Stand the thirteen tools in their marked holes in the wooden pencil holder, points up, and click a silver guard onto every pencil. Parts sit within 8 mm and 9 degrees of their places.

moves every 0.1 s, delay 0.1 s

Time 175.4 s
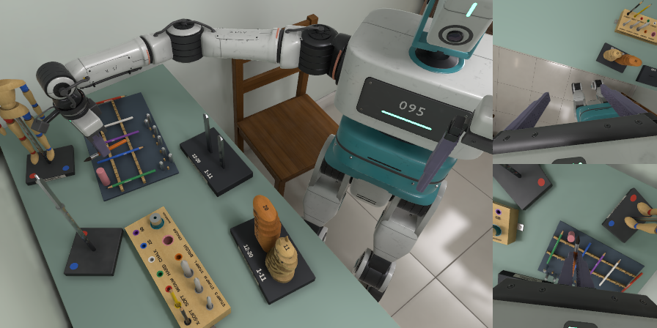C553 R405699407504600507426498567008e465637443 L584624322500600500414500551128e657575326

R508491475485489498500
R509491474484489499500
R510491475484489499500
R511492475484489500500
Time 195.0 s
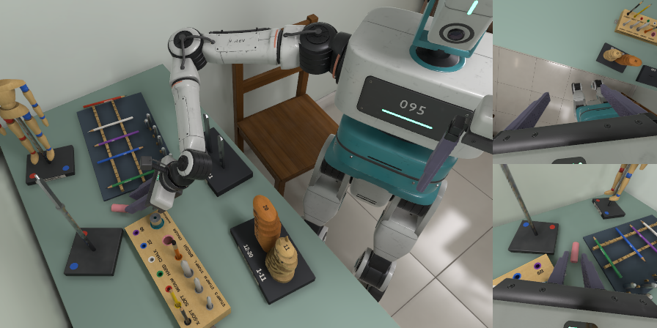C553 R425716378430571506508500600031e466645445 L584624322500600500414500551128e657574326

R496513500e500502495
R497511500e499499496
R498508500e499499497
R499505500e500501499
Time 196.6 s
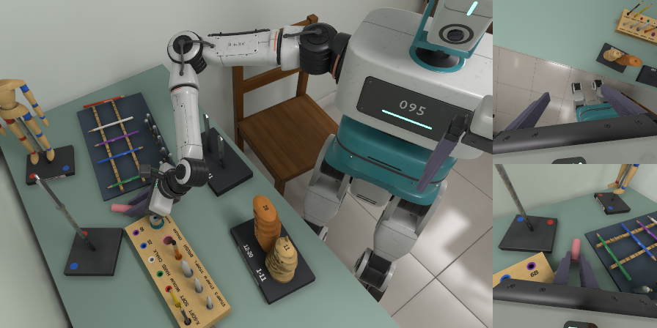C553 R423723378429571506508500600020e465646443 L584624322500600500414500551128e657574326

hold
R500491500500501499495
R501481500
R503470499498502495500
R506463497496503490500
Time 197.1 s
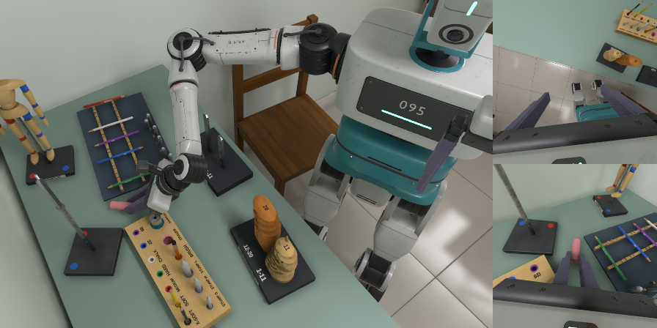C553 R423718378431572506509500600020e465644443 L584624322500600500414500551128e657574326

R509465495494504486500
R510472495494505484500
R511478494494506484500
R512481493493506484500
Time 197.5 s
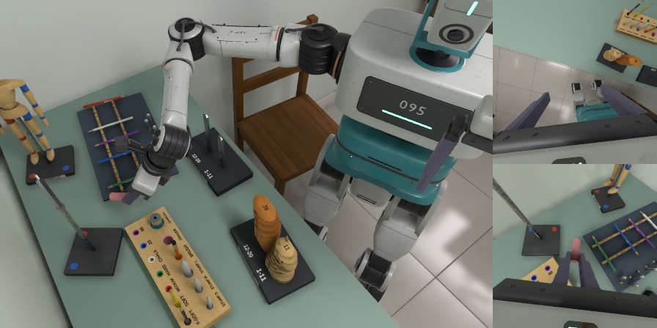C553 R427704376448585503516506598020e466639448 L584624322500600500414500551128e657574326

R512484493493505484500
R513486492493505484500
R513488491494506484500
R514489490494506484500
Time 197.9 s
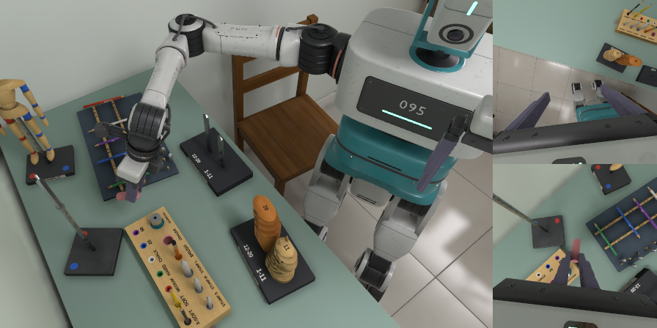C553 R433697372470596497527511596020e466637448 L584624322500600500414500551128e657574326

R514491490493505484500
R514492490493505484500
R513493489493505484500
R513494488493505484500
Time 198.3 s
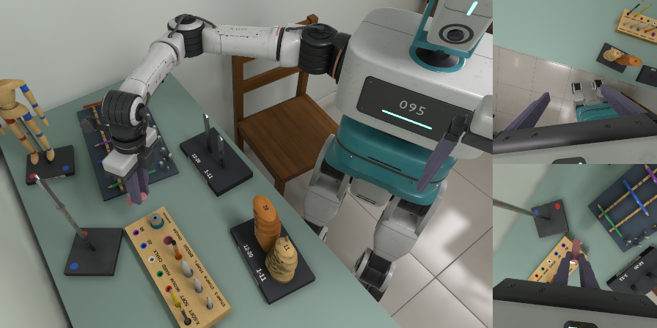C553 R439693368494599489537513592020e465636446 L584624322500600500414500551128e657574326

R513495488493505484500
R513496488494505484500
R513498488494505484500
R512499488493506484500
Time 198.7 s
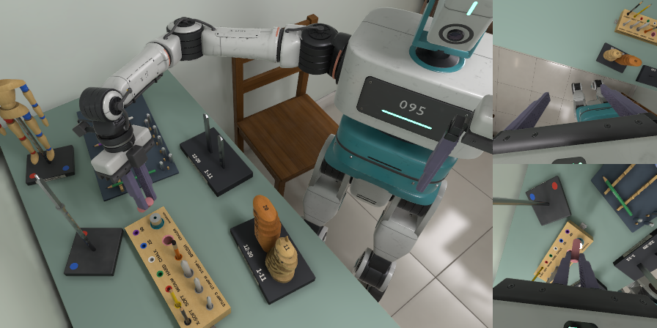C553 R445691362517596479547511588020e465637444 L584624322500600500414500551128e657574326

R511500488493506484500
R511502487493505483500
R510506487493505483500
R509509487493505484500
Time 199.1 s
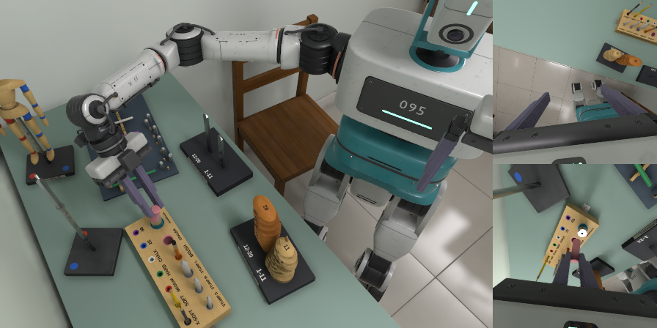C553 R450691357538586467556506582020e465639442 L584624322500600500414500551128e657574326

R507514487494506485500
R506519488494505486500e500510492
R504519493496503491500
R502515497498502496500
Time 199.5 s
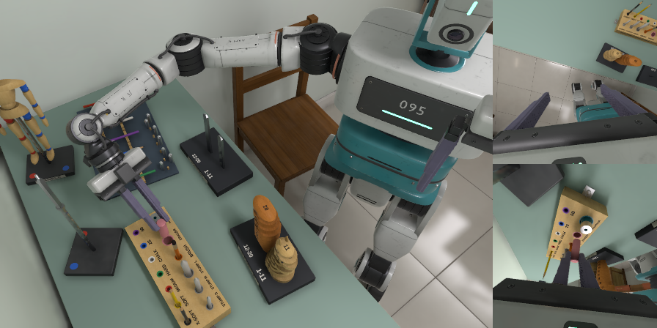C553 R452698352553573456563500577020e465644439 L584624322500600500414500551128e657574326

R501508499
hold
R499500500500500500500
hold
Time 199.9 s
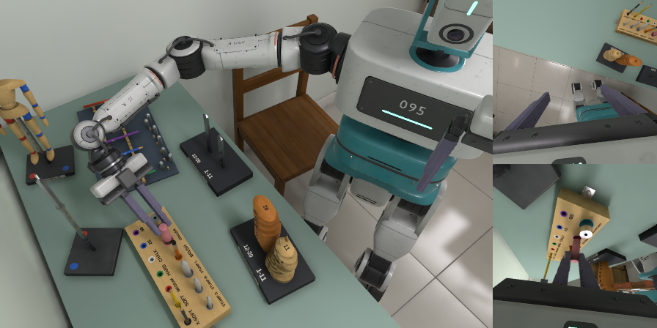C553 R453701351554571455564500577020e465646439 L584624322500600500414500551128e657574326

hold
R501502500
R501505500499500500500
R501507501
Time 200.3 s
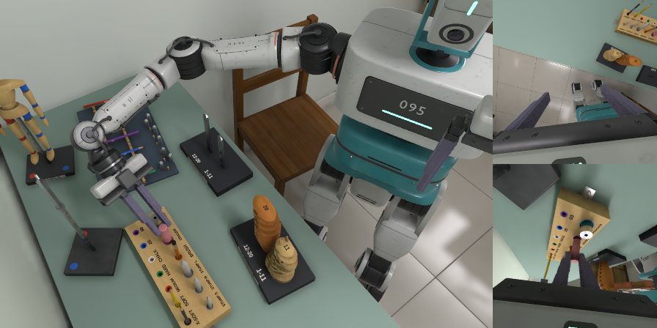C553 R453702351554571455564500577020e465646438 L584624322500600500414500551128e657574326

R500508501
R500510500
R500512500
R500513500
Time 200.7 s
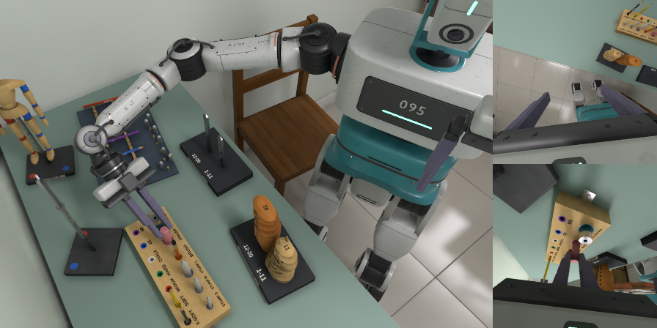C553 R453706351554570454564501577020e465647439 L584624322500600500414500551128e657574326

R500513500
R500511500
R500508500500500500510
R500505500
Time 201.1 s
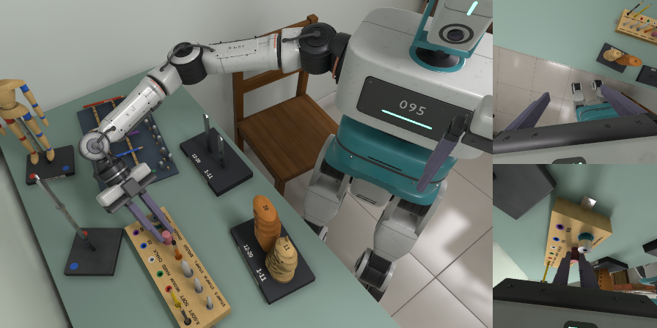C553 R453711351554571454564501577020e466649438 L584624322500600500414500551128e657574326

hold
hold
hold
hold
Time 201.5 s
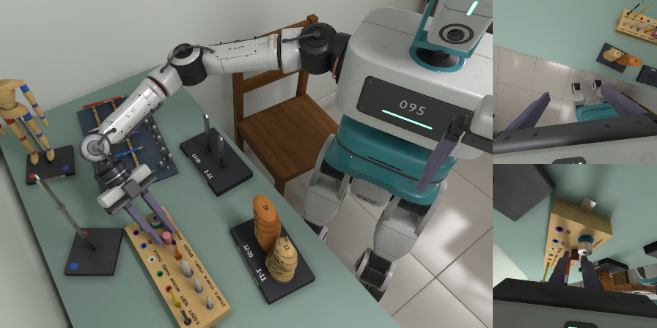C553 R453712351554570454564501577030e466649437 L584624322500600500414500551128e657574326

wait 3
R500498501
R497491503
R494484507500499501500
R490480521501497504500
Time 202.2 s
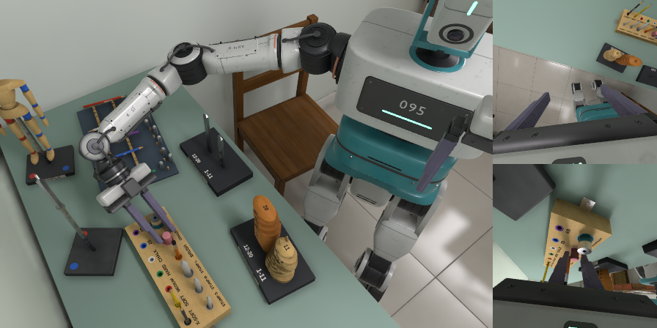C553 R453710352554570454564501577030e465649438 L584624322500600500414500551128e657574326

R486480535501494507500
R484486546501491509500
R483493551502490510495
R483498553502489511500
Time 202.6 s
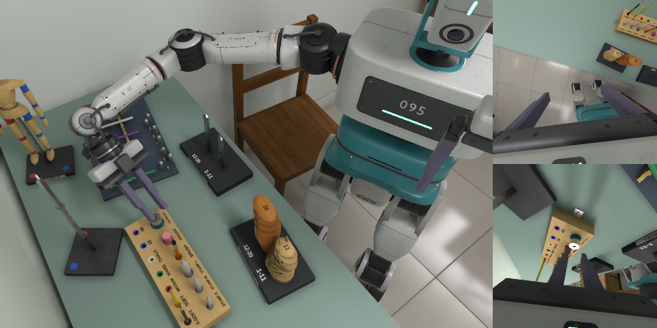C553 R447702366551576459557506582030e466644446 L584624322500600500414500551128e657574326

R482499553502489512500
R482500553502489512495
R481502552502489512500
R480503552503489511496
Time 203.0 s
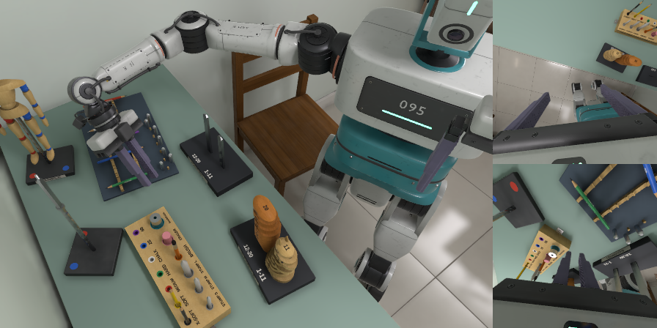C553 R439702389542585469542512590020e468639458 L584624322500600500414500551128e657574326

R480502552503489511500
R479502552502489512500
R479503551502489512500
R478503551502489512500
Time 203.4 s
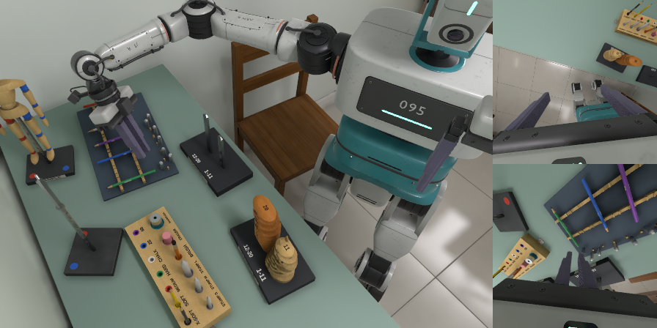C553 R430703412531593478524515596016e472636468 L584624322500600500414500551128e657574326

R477503551502489512500
R476504551502489513500
R476504550502489513500
R476504549502489512500e510497515
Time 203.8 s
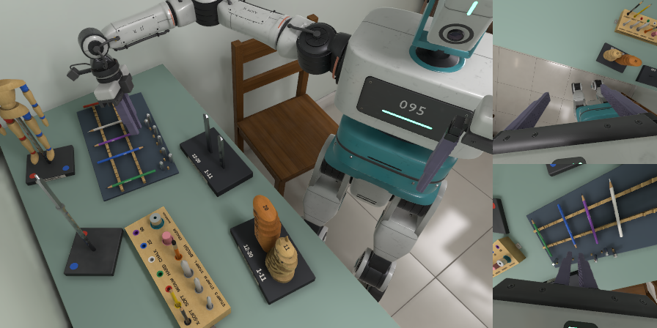C553 R420704434516597484504515599016e477632476 L584624322500600500414500551128e657574326

R475504549503489512500
R475504549502488513500
R475504550502488513500
R474505549502489513500
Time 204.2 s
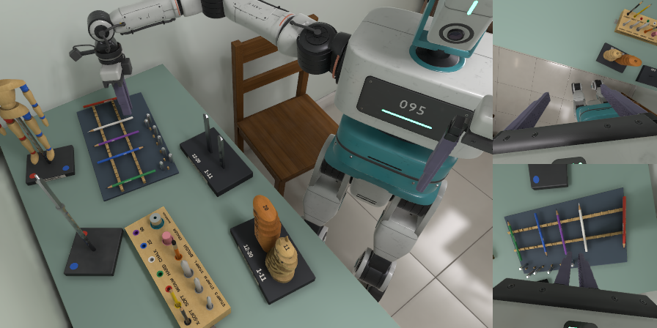C553 R410706456500599489485511598016e482630482 L584624322500600500414500551128e657574326

R474507547503489513500
R476509544502489513500
R479510539502490511500
R485511526501494507500
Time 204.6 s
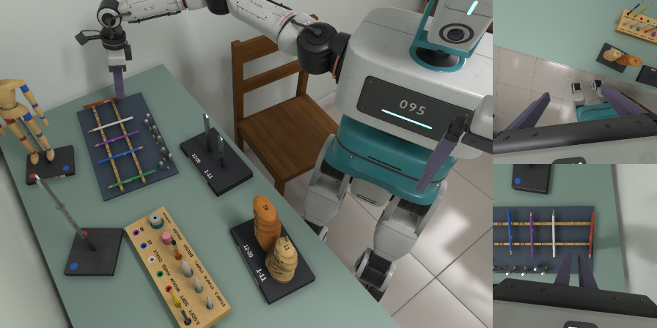C553 R399709476483598490467504594016e484630485 L584624322500600500414500551128e657574326

R491510512501497504500
R496506504
hold
hold
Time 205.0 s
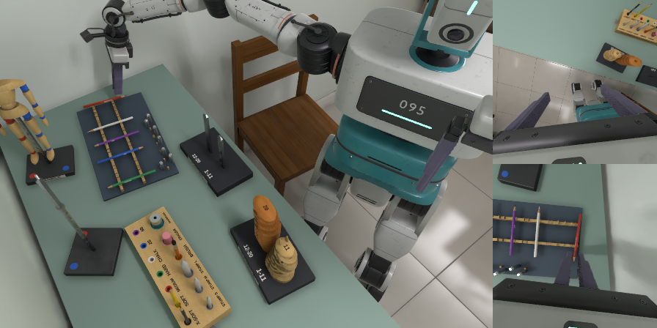C553 R394713484477597490461500592016e483632484 L584624322500600500414500551128e657574326

hold
R500505500
R500509500
R500513500
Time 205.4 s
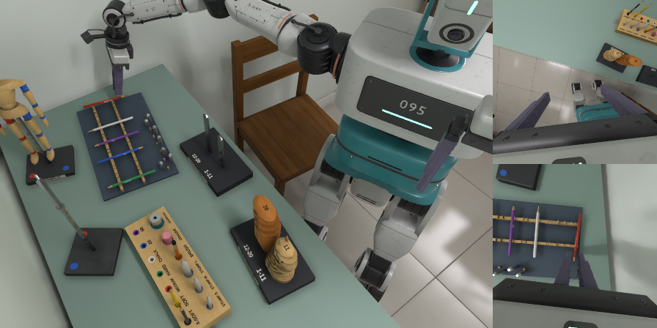C553 R394714484477597490461500592016e483632484 L584624322500600500414500551128e657574326

R499514500
R499513500
R499511499
R499508499
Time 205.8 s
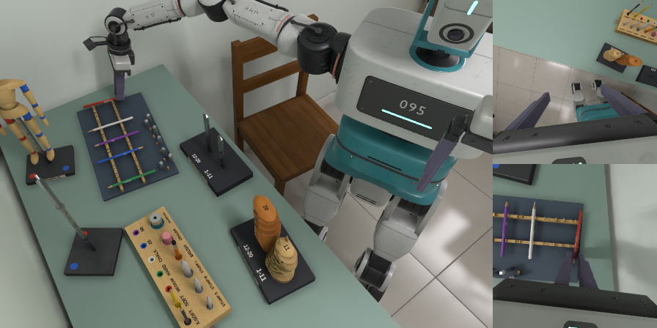C553 R394720484477597490461500592016e482633482 L584624322500600500414500551128e657574326

R499505500
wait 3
R500500500500500500484
hold
hold
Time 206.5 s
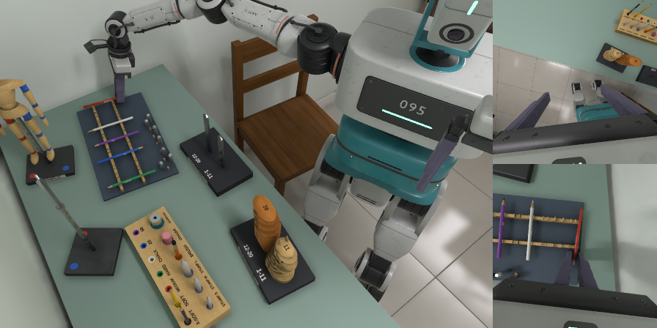C553 R394722484477597490461500592016e481634481 L584624322500600500414500551128e657574326

hold
hold
hold
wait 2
R501492498
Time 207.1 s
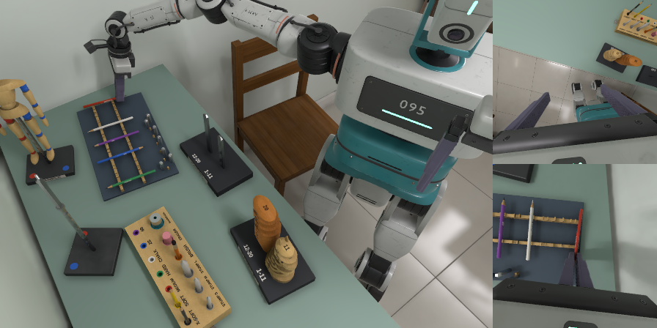C553 R394722484477597490461500592006e481634481 L584624322500600500414500551128e657574326

R502482495499501499500e507498508
R508476482497503497500
R513475467494506494500
R518478458493508492500
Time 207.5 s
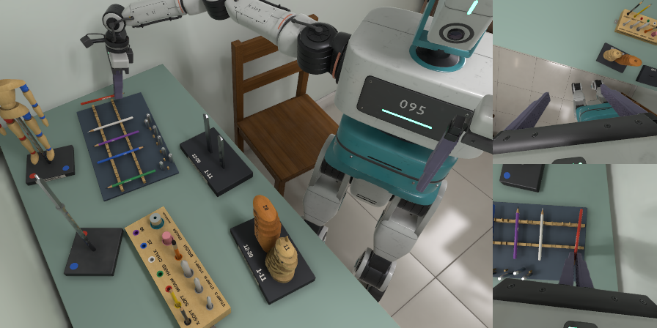C553 R396714478479597488464504593006e483633484 L584624322500600500414500551128e657574326

R519481453492509491500
R520483451491509490500
R520485450491509489500
R520486449491509489500
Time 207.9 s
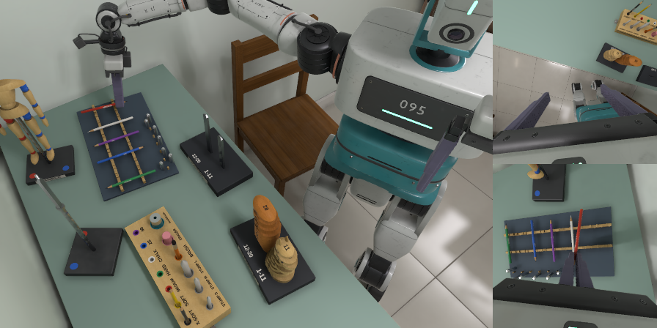C553 R404706458490597479479519596006e485630485 L584624322500600500414500551128e657574326

R521487448491509488500
R521488449492509487500
R521488449492509487500
R521488449492509487500
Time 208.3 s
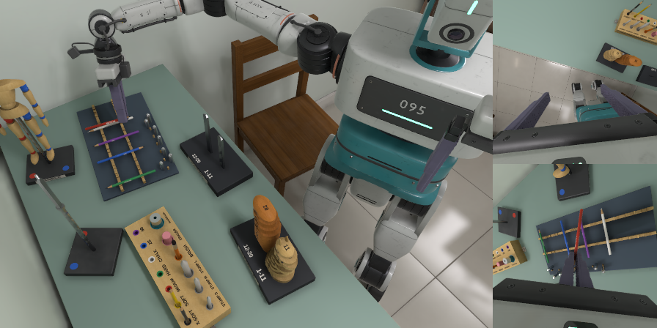C553 R413700435504594467497533594006e482630483 L584624322500600500414500551128e657574326

R521488449492509486500
R520488449492509486500
R520489448492509485500
R521489449493508485500
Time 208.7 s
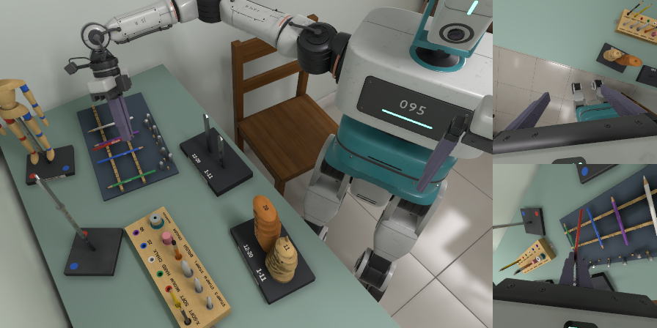C553 R422695413517588455518542589006e478632478 L584624322500600500414500551128e657574326

R521489449493508485500
R520490449494508484500
R520491449494508484500
R520491450494508484500
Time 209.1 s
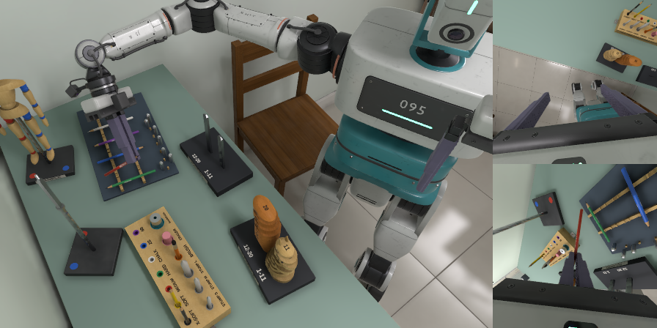C553 R431690391531577445539543582006e474635471 L584624322500600500414500551128e657574326

R520490450494508484500
R520491450495507483500
R520492450496506483500e491506478
R519492450496506483500e493506477
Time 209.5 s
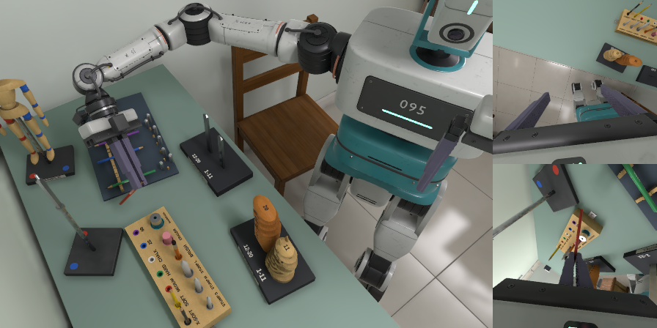C553 R440686368542564435557537573006e470638462 L584624322500600500414500551128e657574326

R519492450496507483500e493506477
R519494451496506483500
R519494451496506483500
R519496451497505482500
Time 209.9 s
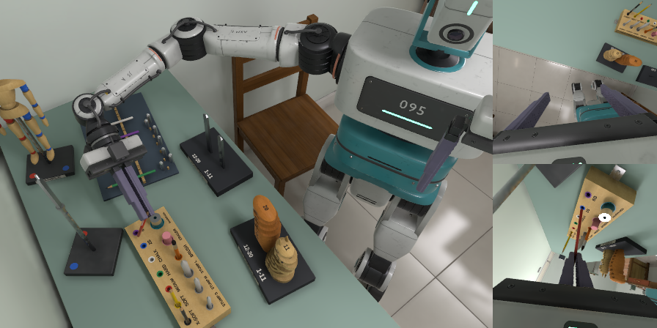C553 R449683346550547428572524566006e466641451 L584624322500600500414500551128e657574326

R519497451497505482500
R517499453498505483500
R515502459499504485500
R510505472499502490500
